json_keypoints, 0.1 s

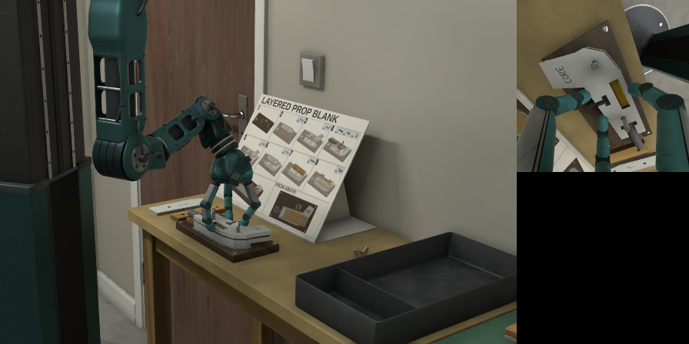R 209 225 54, 0 -2 -100, -100 9 0, 57, tips 0 -30 152, 44 25 153, -25 15 152. Base. Camera 699 -1247 607, -27 92 -27, 96 28 1
{"arm": {"points": [209.2, 226.5, 173.7, 247.1, 221.1, 53.7, 170.8, 228.2, 53.7], "thumb": [0.0, -29.7, 152.1], "index": [44.0, 25.4, 153.0], "middle": [-25.4, 14.7, 151.7]}, "base": [0.0, 0.0, 0.000]}

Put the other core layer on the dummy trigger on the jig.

{"arm": {"points": [209.1, 226.9, 173.2, 239.5, 221.7, 53.3, 178.5, 227.4, 53.2], "thumb": [0.0, -27.7, 151.5], "index": [29.5, 16.7, 150.9], "middle": [-22.1, 13.0, 151.5]}, "base": [-0.1, 0.0, 0.000]}
